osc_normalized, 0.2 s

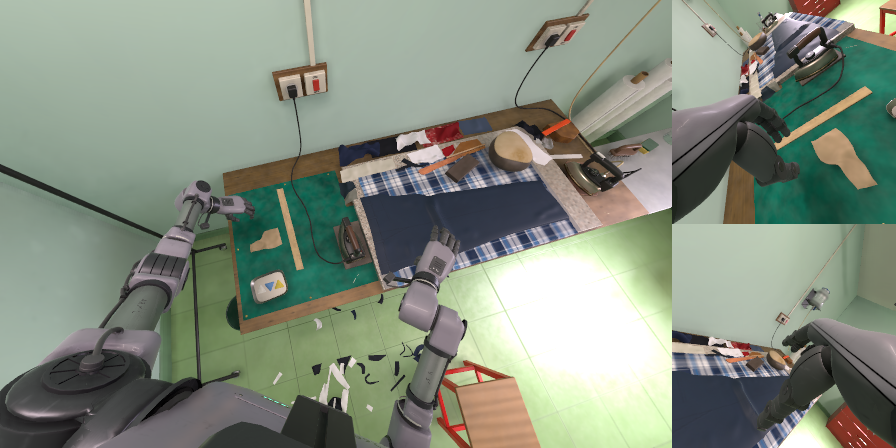R 466 -183 443, 53 -12 -84, 81 -22 55, 96, tips 15 -12 123, 26 105 124, 5 106 125, -16 106 122, -40 102 103. L 438 502 213, 0 0 -100, -63 78 0, 40, tips 15 -19 124, 23 -74 125, 5 -74 125, -13 -75 122, -34 -75 109. Base. Camera 213 18 1084, 34 12 -93, 32 -95 0

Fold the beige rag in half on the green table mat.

[-0.001, 0.000, -0.139, 0.000, 0.000, 0.000, -1.00, 0.000, 0.000, 0.000, 0.000, 0.000, 0.000, 0.000, 0.000, 0.000, 0.000, 0.000, 0.000, 0.000, 0.000, 0.000, -0.003, 0.001, -0.139, 0.000, 0.000, 0.000, 0.18, 0.000, 0.000, 0.000, 0.000, 0.000, 0.000, 0.000, 0.000, 0.000, 0.000, 0.000, 0.000, 0.000, 0.000, 0.000, 0.000, 0.000, 0.000]
